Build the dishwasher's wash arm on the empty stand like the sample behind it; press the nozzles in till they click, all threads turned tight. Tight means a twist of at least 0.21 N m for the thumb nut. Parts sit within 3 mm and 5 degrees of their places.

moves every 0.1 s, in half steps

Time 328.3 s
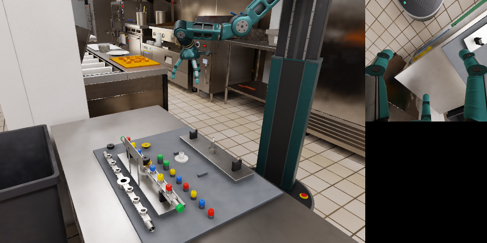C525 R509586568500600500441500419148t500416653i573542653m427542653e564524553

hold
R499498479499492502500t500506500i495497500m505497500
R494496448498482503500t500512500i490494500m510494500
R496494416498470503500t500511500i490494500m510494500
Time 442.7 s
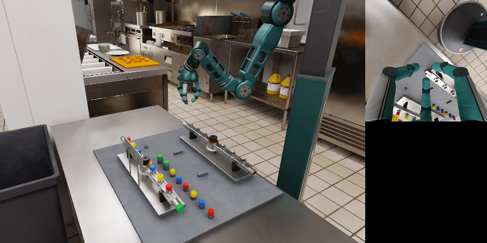C525 R506606532500600500571500430033t500475652i522513653m479512652e568591533

B499501578
B499501581
B500501582
B499501583
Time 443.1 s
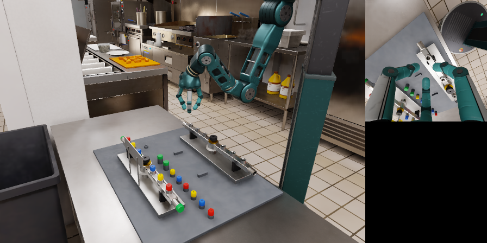C525 R508606509500600500585500447033t500475652i522513653m479512652e568591521

B499501584
B499501584
B499501583
B499501580
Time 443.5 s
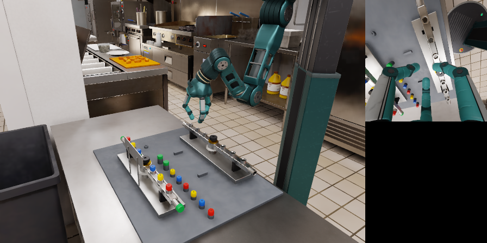C525 R518606479500600500596500473033t500475652i522513653m479512652e571591510

B499501579
B499501577
B499501574
B499501571
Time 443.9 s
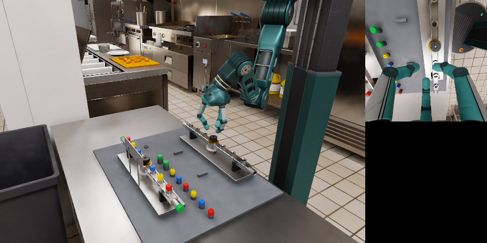C525 R531606458500600500600500496033t500475652i522513653m479512652e576591500

B499501566
B499501562
B499501557
B499501552
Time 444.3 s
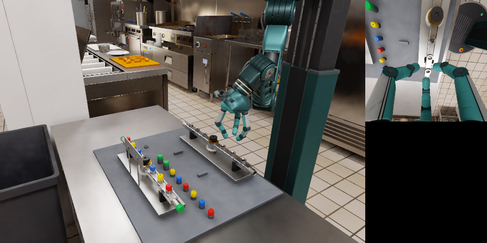C525 R546606444500600500599500514033t500475652i522513653m479512652e582591493

B499501546
B499501540
B499501533
B499501528
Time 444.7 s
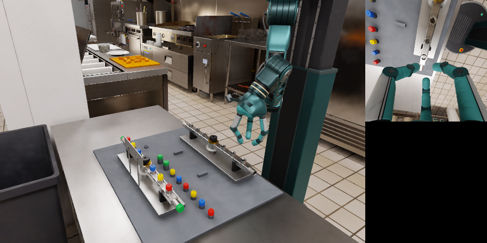C525 R556606437500600500597500526033t500475652i522513653m479512652e587591490

B499501521
R497500501 B499501514
B500501507
hold
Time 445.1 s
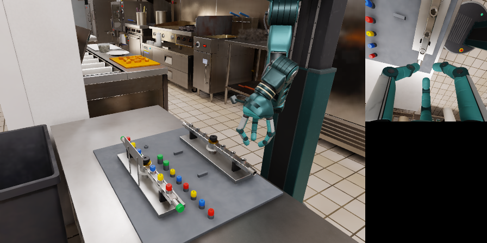C525 R559606435500600500596500530033t500475652i522513653m479512652e589591488

hold
hold
hold
hold
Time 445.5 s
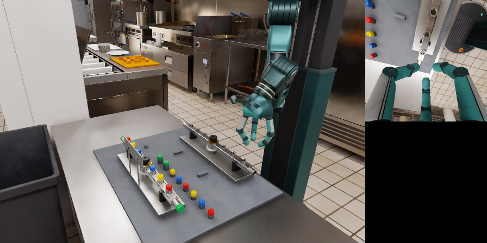C525 R559606435500600500596500529033t500475652i522513653m479512652e589591488

B500500500 E493500
E474500
E445500
E412500
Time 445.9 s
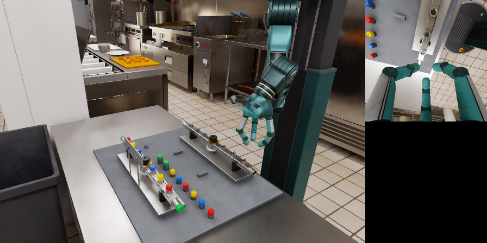C525 R559606435500600500596500529033t500475652i522513653m479512652e589591488

E383500
E362500
E350500
E348500
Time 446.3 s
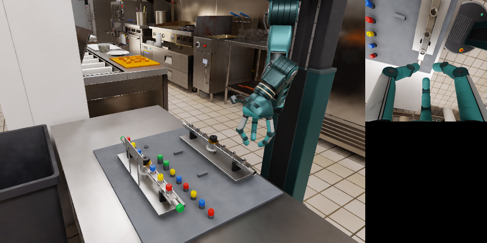C525 R559606435500600500596500529033t500475652i522513653m479512652e589591488

E357500
E376500
E403500
E437500
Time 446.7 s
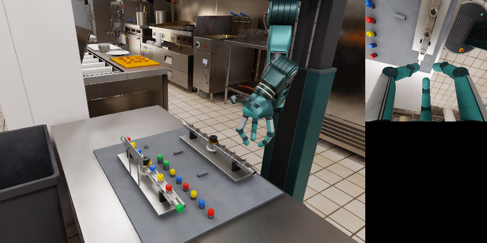C525 R559606435500600500596500529033t500475652i522513653m479512652e589591488

hold
hold
hold
hold
hold
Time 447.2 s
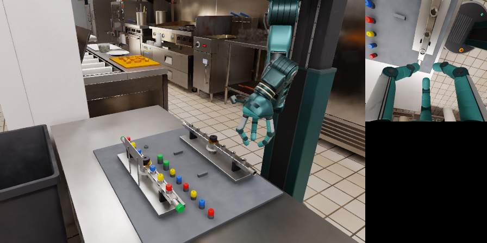C525 R559606435500600500596500529033t500475652i522513653m479512652e589591488

hold
R497502498i499500500
R485510483t500502499i497498499m502499499
R469518463499498502500t500509497i488493495m511494496
R455528445t500501500i498499499m501499500
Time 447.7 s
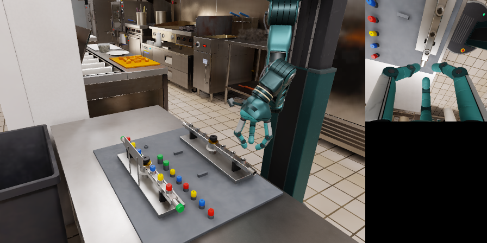C525 R556608431499600500595501530025t500478651i518510651m482511651e588590487

R445534434497498501500t500507498i491495496m509495496
R440536430494498501500t500497502i505503503m496502503
R440536430495496504500m496502502
R439536429495496504500
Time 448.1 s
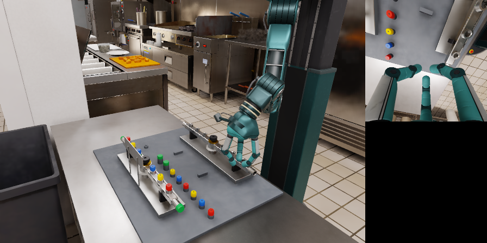C525 R543616416499600498595502532024t500479652i517510652m483510652e582585479

R440536428
R440536428496498502500
R441536429495496504500
R444536433
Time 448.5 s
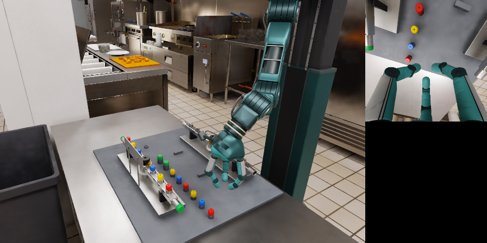C525 R532623402498600497594503534028t500478653i519511653m481511652e574576468

R448536437494498501500
R462544456
R481552478496500502500
R494546491
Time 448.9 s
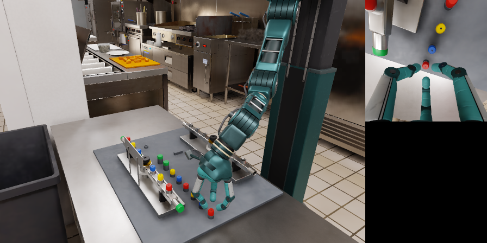C525 R522634390497600495594504535028t500478653i519511653m481511652e568564458

R499534497
R500520500
hold
hold
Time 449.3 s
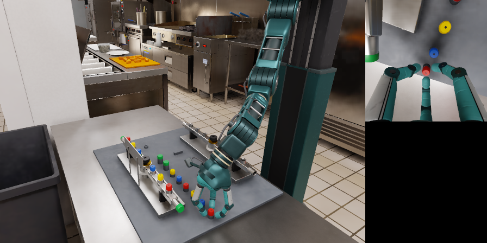C525 R522639390497600494594505535028t500478653i519511653m481511652e567562457

R500500500
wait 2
Rt500502500i498499500m501499500
Rt500506500i495497500m506497500
Rm509495500
Rt500506500i495497500m504498500
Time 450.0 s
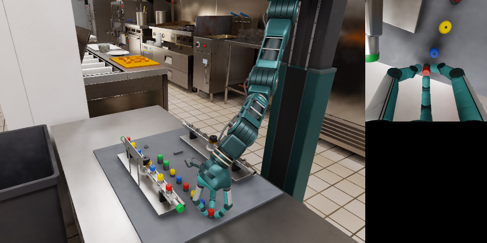C525 R522639390497600494594505535019t500483653i516509653m485509653e567562457

Rt500505500i495497500m504497500
Rt500510495i487492493m512493493
R500498500t500521487i473485480m527485480
R502480501t500525483i468482473m532482473
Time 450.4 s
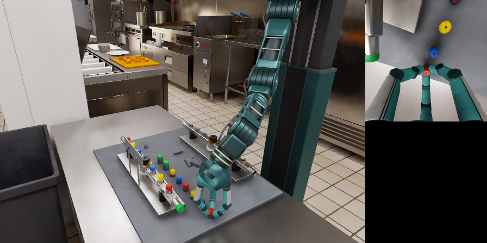C525 R522638390497600494594505535013t500486652i513508653m488507652e567562457

R504456505t500522486i471483477m528484478
R517452525500498500500t500517490i476486483m524486483
R532464547t500518489i474485481m525486482
R541472562t500523486i469483475m530483476
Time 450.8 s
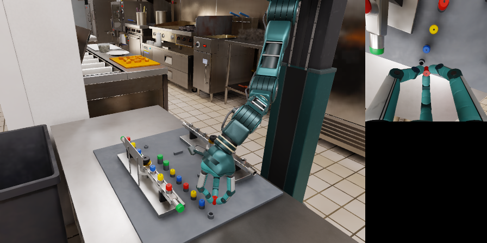C525 R525630395496600493593506535011t500486651i513507652m488507652e572573465

R549474572t500525484i467481472m532482473
R553476580
R557478582503498499500
R557478582m532482473
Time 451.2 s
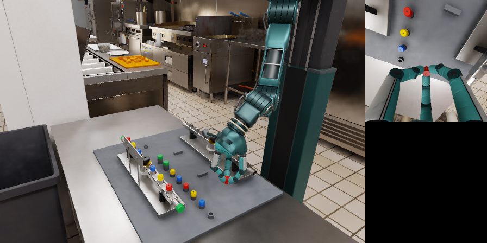C525 R537624412496600493593506536011t500487651i513507652m488507651e580586480

R556476584
R554476582501498498500
R553478577
R545482567t500525484i466482471m533482472
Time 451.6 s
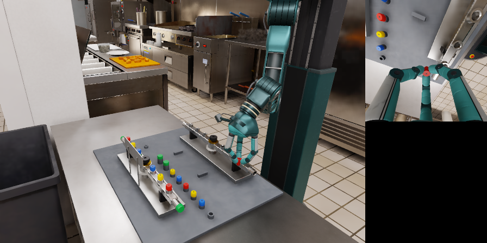C525 R547619427496600493593506537011t500487651i513507652m488507651e588592494

R532488547
R520494527
R508498513t500522487i470484476m529484477
Rt500517490i475487482m524487483
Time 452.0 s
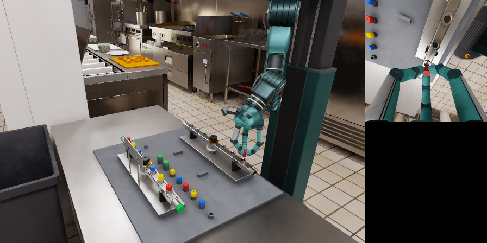C525 R554616436497600493593506537011t500487651i513507652m488507651e590594500

Ri475487482
Ri474487481m525486482
Rt500518490i474487481m525486482
Ri474486481m525486482
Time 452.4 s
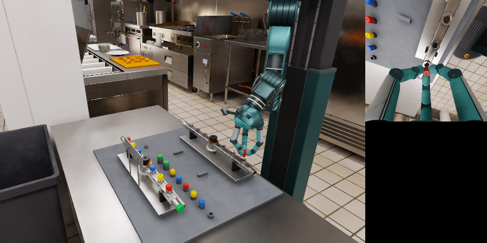C525 R553617436497600494593505537011t500486651i513507652m488507651e590594500

Ri473486481m525486482
Ri473486481m525486482
Ri473487481m525486482
Ri473487481m525486482
R500502500502500501500i473487481m525486482
R498510499503500502500i473487481m525486482
R498516499505500503500i473487481m525486482
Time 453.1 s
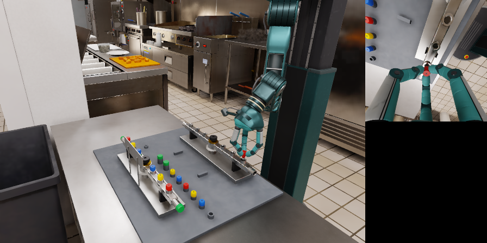C525 R553617436496600495593506537011t500486651i513507652m488507651e590594500

R500520500i473487481m525486482
R500522500i473487481m525486482
R500520500i473487481m525486482
R499520502t500520488i471485478m528485479
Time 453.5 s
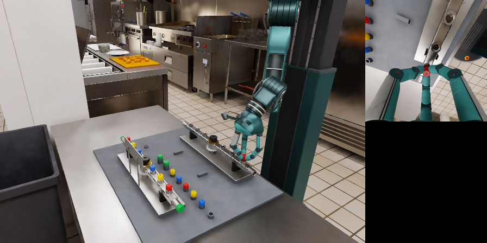C525 R553621436495600496593506537011t500487651i513507652m488507651e591594501

R499522502t500523486i468484474m531483475
R499524502t500526483i465482470m534481471
R500522500t500527482i464481468m535481469
R499522502t500528481i463481467m536480468
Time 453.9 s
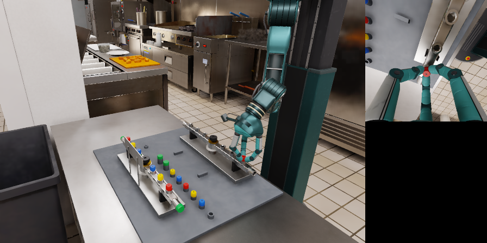C525 R553623436495600496593507537010t500487651i513507651m489507651e591594502

Rt500530479i463479466m536479466
R501518503t500530478i462478465m537479465
R502506501
R502496501t500531478i462478464m537478464
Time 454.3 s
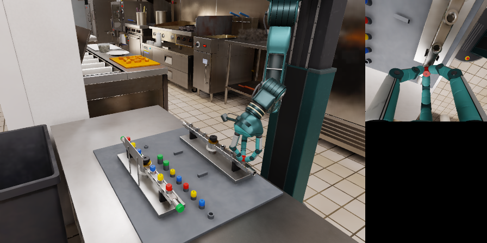C525 R553623436495600496593506537010t500487651i513507651m489507651e591595501

R499494502
hold
Rt500526483i467481472m532481472
hold
Rt500518489i476486483m524486483
Rt500505498i494496497m507496497
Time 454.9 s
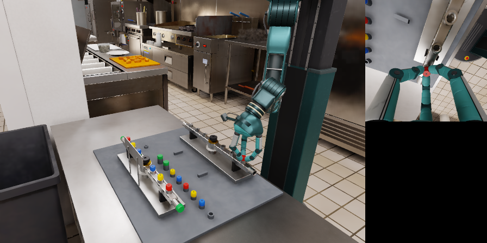C525 R553622436495600497593506537011t500487651i513507651m488507651e591594501

R502498501t500499500i501500500m501500500
Rt500499500m499500500
Rt500499499i501500499m499501499
Rt500499499i501501499m499501499
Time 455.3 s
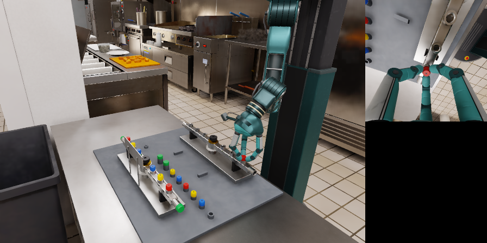C525 R553622436495600497593506537017t500484651i515509652m486508651e591594501

Rt500497499i503502499m498501499
Rt500497500i502501500m498501500
Rt500498500m498501500
Rt500498501i501501501m497502501
R498492499t500498501i502501501
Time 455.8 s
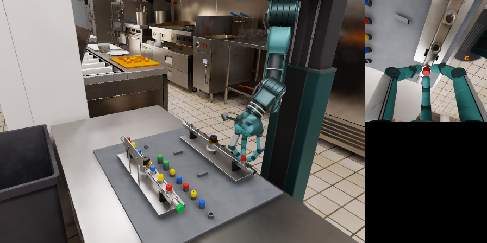C525 R553622436495600497593506537022t500481651i517510651m484509651e591594501

R497472498t500498501
R488460492500498500500t500498501m498501501
R460476477501494498500
R433500459502492497500
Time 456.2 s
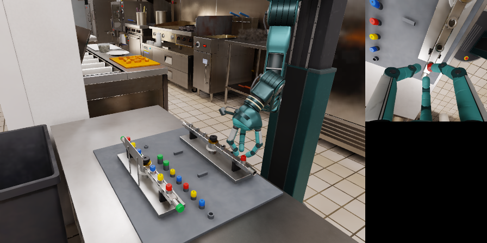C525 R551616435495600496592506538026t500479652i519511652m481511652e588593496

R422518452502490497500
R420524451501490498500
R422526452501490498500
R423526453501490498500
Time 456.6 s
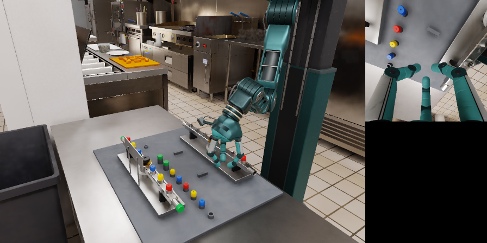C525 R532621423499600499589502546027t500478652i519511652m481511652e578588486

R422528452500490500500
R423530450500490500500
R424532451500490500500
R435536460500492500500
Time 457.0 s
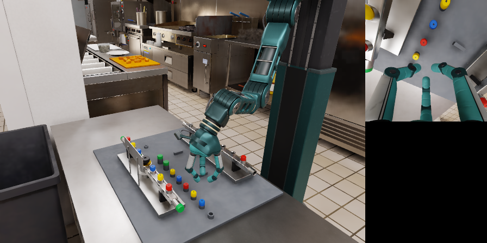C525 R517626414500600500585500552027t500478652i519511652m481511652e567579476

R463546476500494500500
R485550490
R497540498
R500528500
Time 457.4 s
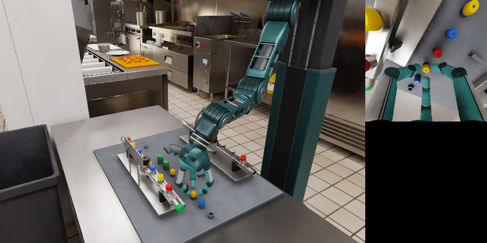C525 R510637410500600501584499555027t500478652i519511652m481511652e563574472

hold
R501506498
hold
hold
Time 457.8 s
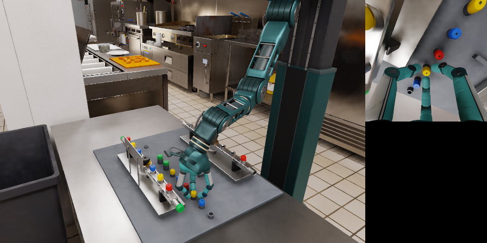C525 R510639409500600500584500555027t500478652i519511652m481511652e563575472

hold
Rt500504500i497498500m503498500
Rt500505500i492496500m508495500
Rt500505500i496498500m504497500
Rt500505500i496498500m505497500
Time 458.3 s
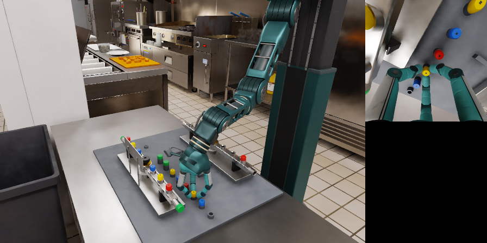C525 R510639409500600500584500555017t500483652i514508653m486508653e563575472

Rt500505500i500500499m504498500
Rt500508496i488493494m512493494
Rt500520488i473484481m526485480
Rm526485480
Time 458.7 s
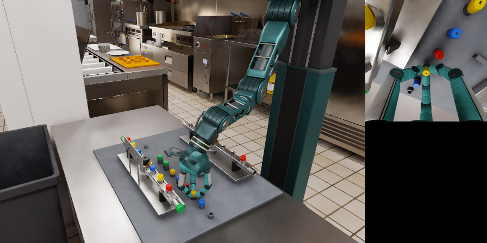C525 R510639409500600500584500555012t500486652i513507652m488507652e563575472

R501492503t500518490i476486484m523487484
R502470504t500517490
R510452511500502500500
R532452532500508500500
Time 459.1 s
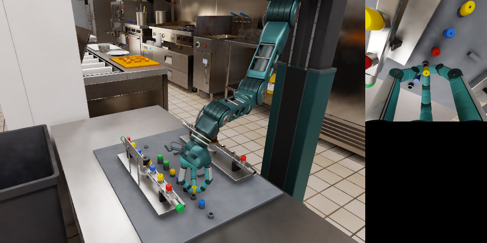C525 R511633410500600500584500554011t500486652i513507652m489507652e564576474

R552460555500514500500t500519488i474485481m525486481
R562468566500516500500t500523486i470483477m529484477
R564474567501518498500t500526484i467481473m532482473
R565478568501518498500t500527482i465480470m534481470
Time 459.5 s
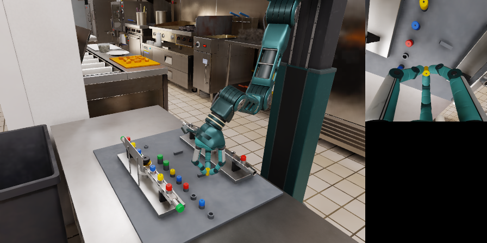C525 R521626422499600499589501546011t500486651i513507652m489506652e574586485

R564478570501518498500
R564476570503518499500
R564476567503516499500m534481470
R561478564501516498500
